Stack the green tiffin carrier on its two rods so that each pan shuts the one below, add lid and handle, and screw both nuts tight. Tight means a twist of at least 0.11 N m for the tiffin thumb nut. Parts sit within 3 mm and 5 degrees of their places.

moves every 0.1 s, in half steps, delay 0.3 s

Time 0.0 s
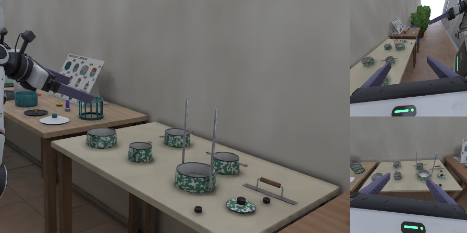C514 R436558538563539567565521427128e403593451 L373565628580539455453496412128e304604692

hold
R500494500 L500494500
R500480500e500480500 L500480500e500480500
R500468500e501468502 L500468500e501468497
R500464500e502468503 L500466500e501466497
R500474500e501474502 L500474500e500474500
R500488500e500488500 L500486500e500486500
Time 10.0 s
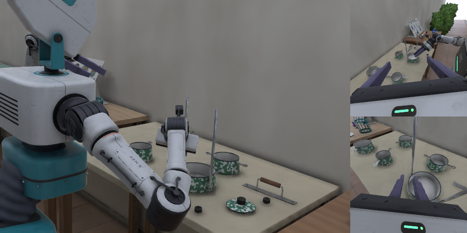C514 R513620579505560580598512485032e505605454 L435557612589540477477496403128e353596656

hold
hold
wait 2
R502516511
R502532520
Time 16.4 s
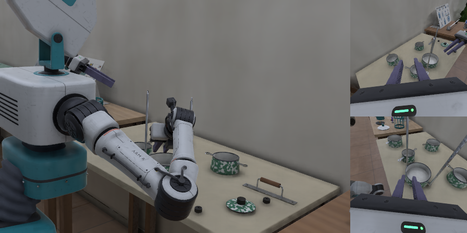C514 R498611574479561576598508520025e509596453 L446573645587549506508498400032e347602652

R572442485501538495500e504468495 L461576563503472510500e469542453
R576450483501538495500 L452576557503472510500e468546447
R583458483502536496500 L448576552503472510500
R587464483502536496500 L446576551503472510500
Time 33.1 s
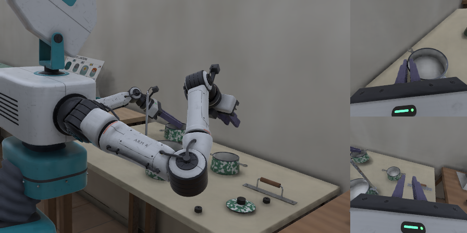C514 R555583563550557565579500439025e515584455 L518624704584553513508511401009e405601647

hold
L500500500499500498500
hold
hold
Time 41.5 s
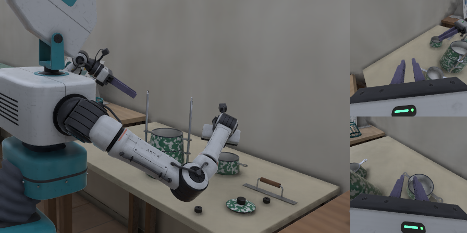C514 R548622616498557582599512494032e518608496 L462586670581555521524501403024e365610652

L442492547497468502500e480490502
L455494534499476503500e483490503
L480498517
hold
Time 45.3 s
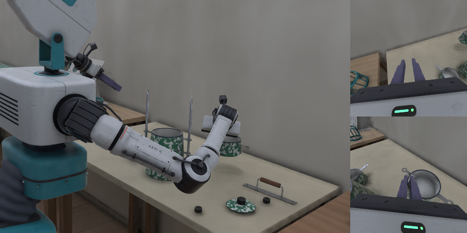C514 R549616621498557582599512494009e520604502 L446583683569557544553501415024e358607652

R505466501499498498500
R512430504499494498500
R512408504499492498500
R509402504502494499500
R503396501502494499500
R495396499500492500500
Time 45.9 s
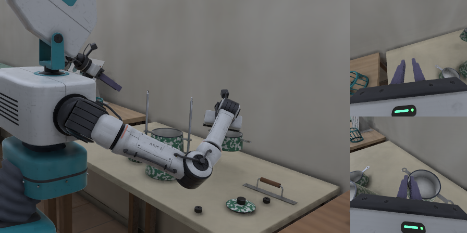C514 R550608621497557582599512496008e522600504 L446583683569557544553501415024e358607652

R481398495499492498500
R469404491501492497500e505456520
R451412485502492499500
R439420480500492500500
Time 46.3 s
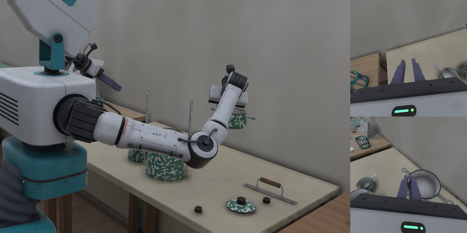C514 R550583621491557582599512502008e525584512 L446583683569557544553501415024e358607652

R427432476500492500500
R417444475500492500500
R411456472500492500500
R407466469500492500500
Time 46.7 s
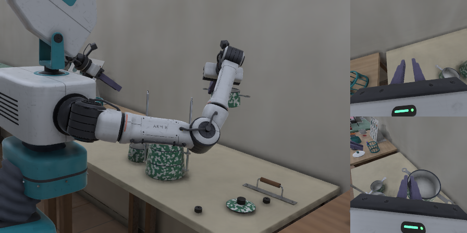C514 R540566618488557581599511507008e526579513 L446583683569557544553501415024e357607652

R403474470500490500500
R403482470500490500500
R402490468500490500500
R403500470500492500500
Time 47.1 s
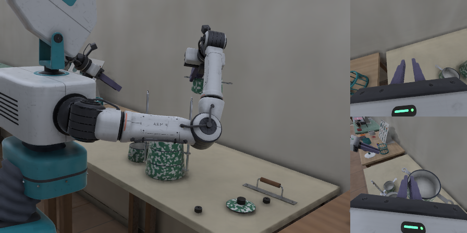C514 R518555611483557580599510513008e527576511 L446583683569557544553501415024e357607652

R415528474498492501500e498526497
R432554480498492501500
R460562487
R481554492
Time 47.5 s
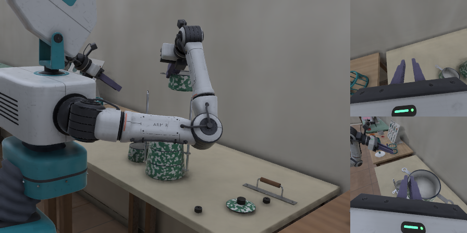C514 R499554605479557579598510518008e527576509 L446583683569557544553501415024e357607652

R493530497
R498510501500498500500
hold
hold
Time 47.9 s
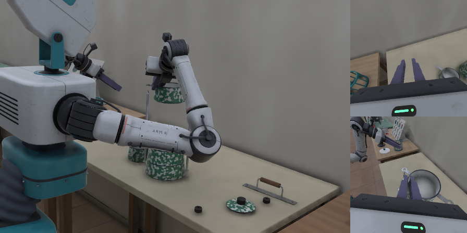C514 R489566601476558578597511521008e526585506 L446583683569557544553501415024e357607652

hold
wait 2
R502502499
R502508499
R500514500
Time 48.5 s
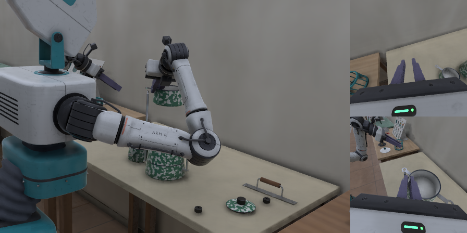C514 R489567602476558578597511522008e526586505 L446583683569557544553501415024e357607652

R500520500
R500522500
R500524500
R500532500
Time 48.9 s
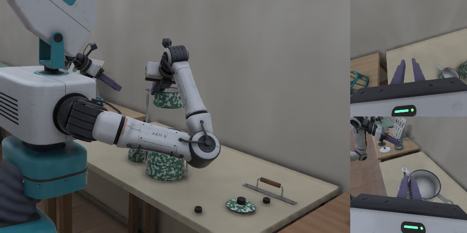C514 R489570602476558578597511522008e526588504 L446583683569557544553501415024e357607652

R500544500
R502562499
R499574498
R499570498
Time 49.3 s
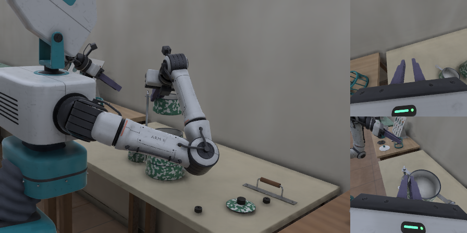C514 R489578602476558578597511522008e525593500 L446583683569557544553501415024e357607652

R500556500
R500538500
R500524500
R502510499
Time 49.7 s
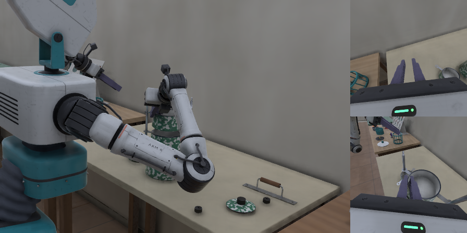C514 R489592602476557578597511522008e521601493 L446583683569557544553501415024e357607652

hold
R500500500
hold
hold
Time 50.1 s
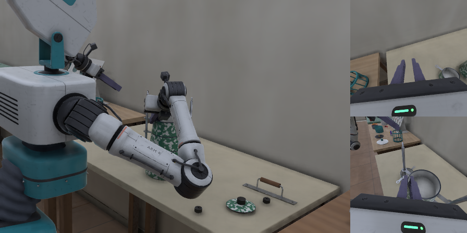C514 R489596602476558578597511522008e520603491 L446583683569557544553501415024e357607652

R500500500500500500516
hold
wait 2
R499484498
R498454492
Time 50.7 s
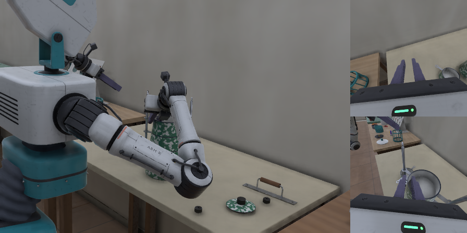C514 R489596602476558578597511522025e521603492 L446583683569557544553501415024e357607652

R495424487
R490408480
R488400477500500500508
R486398476500502500500
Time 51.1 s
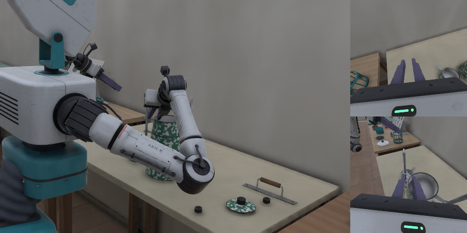C514 R489589600476558578597511522024e522600493 L446583683569557544553501415024e357607652

R478406495498508501500
R472420526498522501500
R466446560498530501500
R463478583498532501500
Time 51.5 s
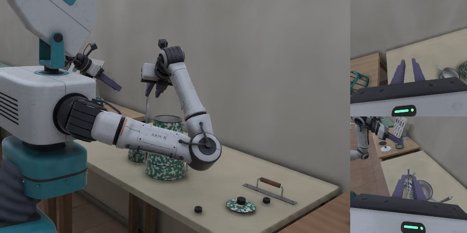C514 R485564596478558578598511519032e527582503 L446583683569557544553501415024e357607652

R465506593498534501500e472458601
R468524594498534501500
R469542588498534501500
R472558578499534503500
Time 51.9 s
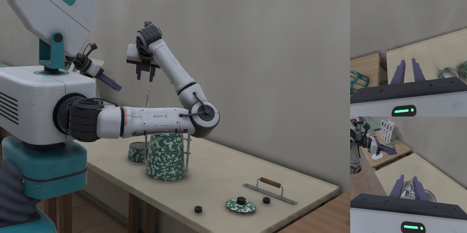C514 R477558612497560580599512495032e524568524 L446583683569557544553501415024e357607652

R477574567499532503500
R484586554500532500500
R489596539498532501500
R491602528498532501500e466522541
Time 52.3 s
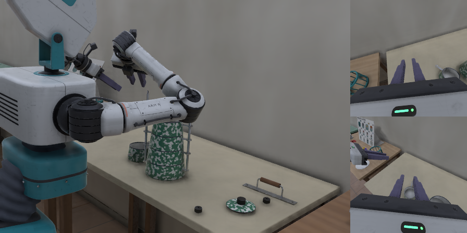C514 R472568628514562577595513472032e516565538 L446583683569557544553501415024e358607652

R495606522498534501500e468498536
R497604518498534501500e465486535
R496604516497532502500e460494538
R497606514497532502500e455498538
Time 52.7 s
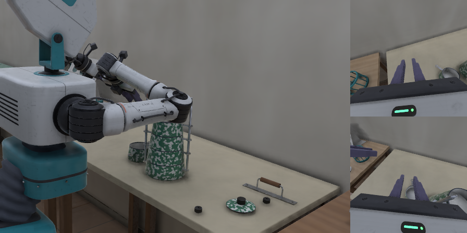C514 R469589637533563570585512449032e508569549 L446583683569557544553501415024e358607652

R496596512497530502500e453504538
R497580511498524501500
R497554507498516501500
R498524501
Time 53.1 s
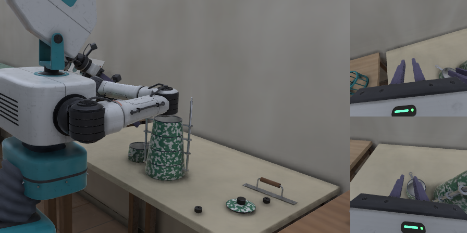C514 R469612640550564559569512429032e499567558 L446583683569557544553501415024e358607653

hold
R500500500501500502500
hold
hold
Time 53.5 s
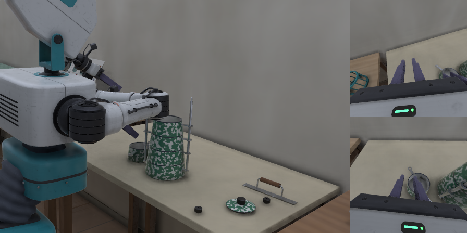C514 R468622642555565553562511422032e492571563 L446583683569557544553501415024e358607653

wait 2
R507516508
R514532512
R514542512
R512544512
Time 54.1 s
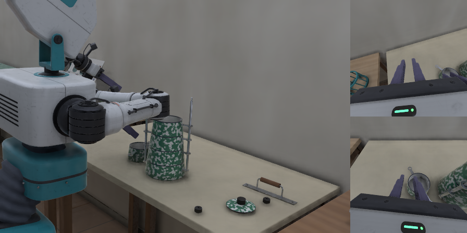C514 R468622642555565553561512422032e492571562 L446583683569557544553501415024e358607653

R508538509
R505530504
R501516502
hold
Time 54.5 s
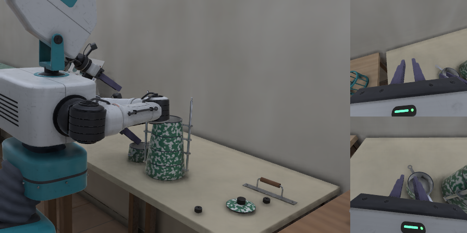C514 R471630644555565553561512422032e492576562 L446583683569557544553501415024e358607653

R500500500
R500500500500500500468
hold
hold
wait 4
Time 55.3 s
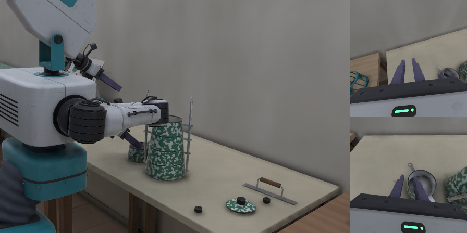C514 R472634645555565553561512422032e492578562 L446583683569557544553501415024e358607653

hold
R502498499
R502484499
R500464500
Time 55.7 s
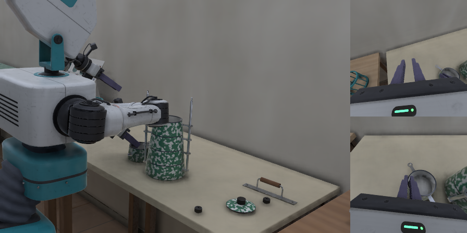C514 R471634645555565553561512422007e492578562 L446583683569557544553501415024e358607653

R500444500
R500432500
R500434500
R500444500
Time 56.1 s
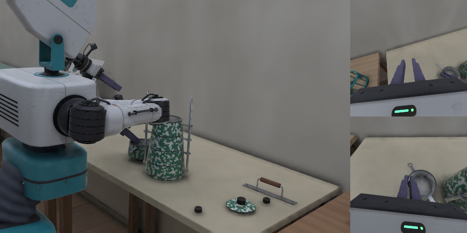C514 R472629645554565553561512422007e492576562 L446583683569557544553501415024e358607653

R500468500
R500490500
hold
hold
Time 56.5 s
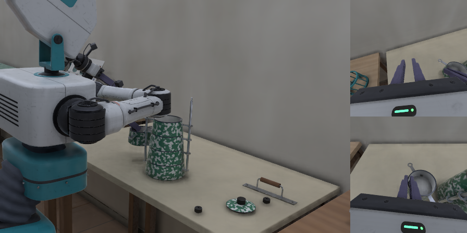C514 R472616645554565553561512422007e493569562 L446583683569557544553501415024e358607653

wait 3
R493466509499486498500
R489432516499472498500
R486416515498468501500
R488412514501466502500
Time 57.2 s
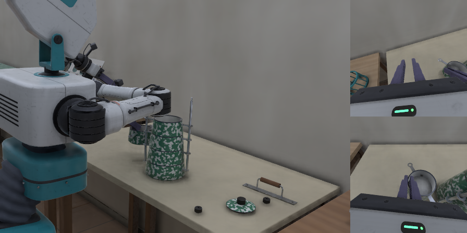C514 R471613646553565555565511425007e494567561 L446583683569557544553501415024e358607653

R488410512500464500500
R492410507500464500500
R496410498500464500500e535464461
R501412490500464500500e538466454
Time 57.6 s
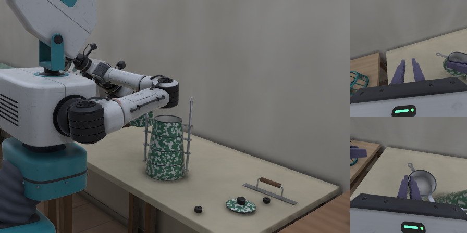C514 R469596649538565565580512441007e499560557 L446583683569557544553501415024e358607653

R507414480500464500500
R512422469500464500500
R518428456500464500500
R524438446500464500500
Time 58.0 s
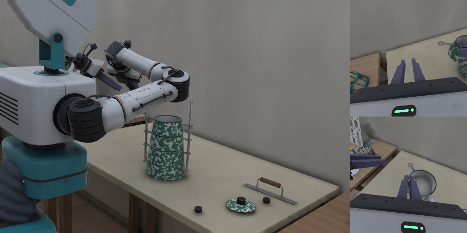C514 R468576647519565573593512466007e506552548 L446583683569557544553501415024e357607652

R528448439500464500500
R532458432500464500500
R533468427500464500500
R535476423498464501500
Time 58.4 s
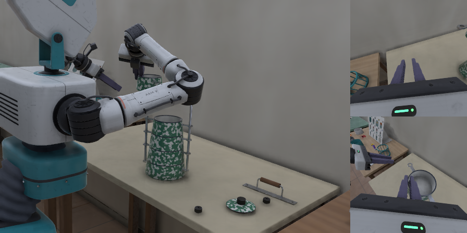C514 R473561637498565576599512493007e515551536 L446583683569557544553500415024e357607652

R537484422497464499500
R537490422499464498500
R538498419498464501500
R536508420498464501500
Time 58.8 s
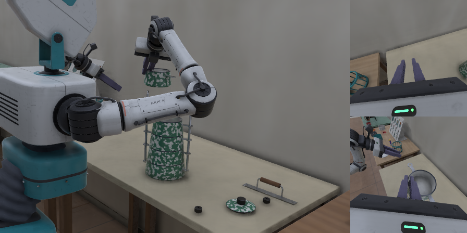C514 R481553618474565572596512524007e525557518 L446583683569557544553500415024e357607652

R532532432497466499500
R525556445497468499500
R516564465497480499500
R509556483
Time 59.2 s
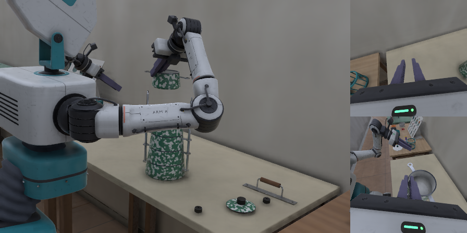C514 R489555601456564562587512549007e528565507 L446583683569557544553501415024e357607652

R501532495
R500512500
hold
R500500500
